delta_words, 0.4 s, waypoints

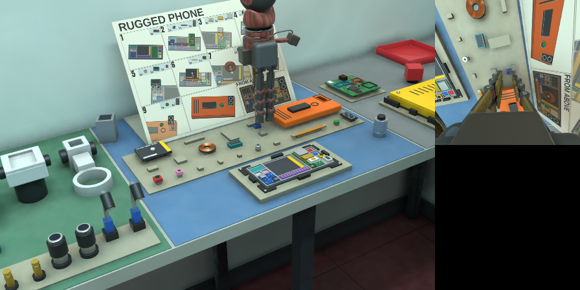R 76 502 1060, 1 100 -1, -30 1 95, 23. Camera 545, -3 48 87, 100 6 0

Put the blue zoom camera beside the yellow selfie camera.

R left 3 down 4 away 4 ccw 1 tipleft 1
